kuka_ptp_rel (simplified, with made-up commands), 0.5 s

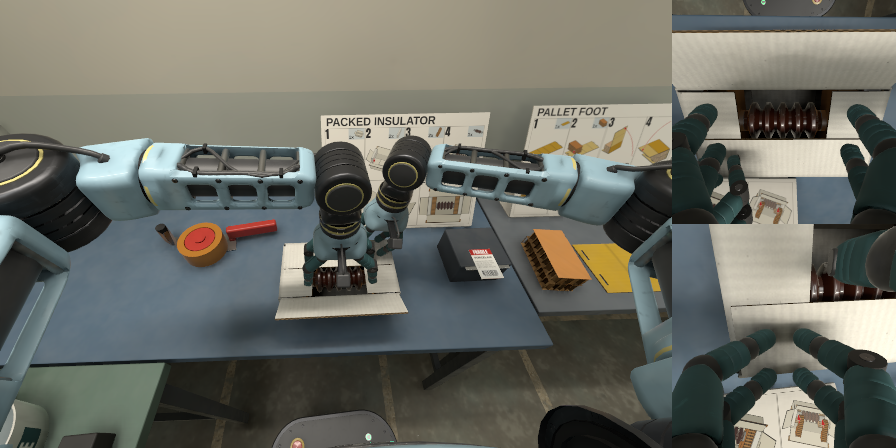R joints 88 44 -97 105 90 -76 -26, 460 -126 931, 1 14 -99, 6 99 14, 13, tips 19 -14 131, 19 15 131, -19 15 131, -19 -14 131. L joints 96 11 -96 102 95 -84 -4, 377 -41 977, 1 0 -100, 7 100 0, 101, tips 19 57 132, 19 -60 132, -19 -59 132, -19 58 132. Torso joints 712. Base. Head -6 50. Camera 130 -8 1407, 64 -7 -77, -10 -99 0

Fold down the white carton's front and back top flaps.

R: PTP_REL {A1 0.04, A2 -0.01, A3 0.04, A4 -0.08, A5 0.09, A6 -0.06, A7 -0.08}
R: GRIP(18.2)
R: SET_thumb({thumb_x 0.9, thumb_y -0.7, thumb_z 0.4})
R: SET_ring({ring_x 0.0, ring_y -0.9, ring_z 0.0})
L: PTP_REL {A1 1.75, A2 4.41, A3 -0.07, A4 21.25, A5 -0.35, A6 1.98, A7 16.69}
L: GRIP(65.2)
L: SET_thumb({thumb_x 0.0, thumb_y -16.0, thumb_z -0.5})
L: SET_index({index_x 0.0, index_y 14.0, index_z 0.1})
L: SET_middle({middle_x 0.0, middle_y 14.5, middle_z -0.2})
L: SET_ring({ring_x 0.0, ring_y -14.0, ring_z -0.3})
